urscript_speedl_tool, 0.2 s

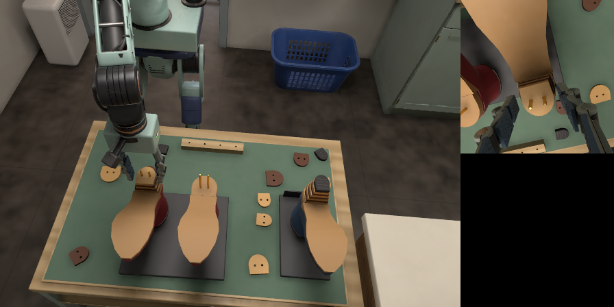R -168 707 438, 0 100 0, -100 0 5, 59. Base. Camera 932, 4 82 58, 100 -5 0

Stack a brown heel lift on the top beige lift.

speedl(in_tool([0.011, 0.012, -0.074, -0.02, 0.04, -0.04]), a=5)
rq_move(146)
set_base([0.000, 0.000, 0.00])
